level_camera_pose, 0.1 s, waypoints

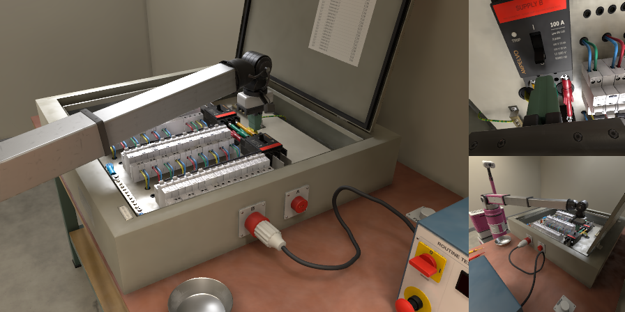R 63 598 1209, 1 100 0, -86 0 -52, 0. Camera 694, 0 51 86, 100 0 0
R516650552501600500414500448000

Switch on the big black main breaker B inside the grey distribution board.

R517653551500600501415501448001
